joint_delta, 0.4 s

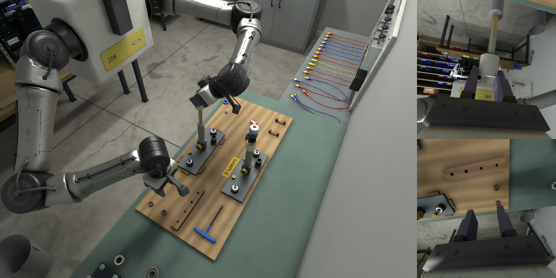R joints 34 50 -45 118 60 -101 51, 425 -275 159, 0 1 -100, 0 -100 -1, 40. L joints 85 16 -93 92 129 -97 78, 389 -1 305, -71 1 -70, 0 -100 0, 31. Torso joints 470. Base. Camera 754 -534 865, -33 54 -77, 86 51 -1

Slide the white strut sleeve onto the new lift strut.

L492499496497491504495489 B500500500
